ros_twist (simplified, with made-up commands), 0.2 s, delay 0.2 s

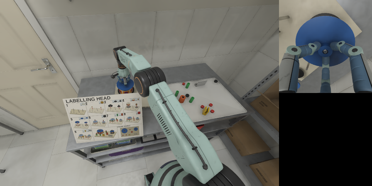R 675 177 964, 0 0 -100, 100 4 0, 26, tips 0 -20 146, 17 10 146, -19 12 146. Base. Head -12 50. Camera 45 194 1564, 63 -14 -76, -21 -98 0

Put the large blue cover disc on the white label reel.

twist: {linear: {x: 0.000, y: 0.000, z: -0.027}, angular: {x: 0.00, y: 0.00, z: 0.00}}
gripper: {position: 0.011}
thumb: {thumb_x: 0.000, thumb_y: 0.000, thumb_z: 0.000}
index: {index_x: 0.000, index_y: 0.000, index_z: 0.000}
middle: {middle_x: 0.000, middle_y: 0.000, middle_z: 0.000}
cmd_vel: {linear: {x: 0.000, y: 0.000}, angular: {z: 0.00}}
head: {pan: 0.00, tilt: 0.00}
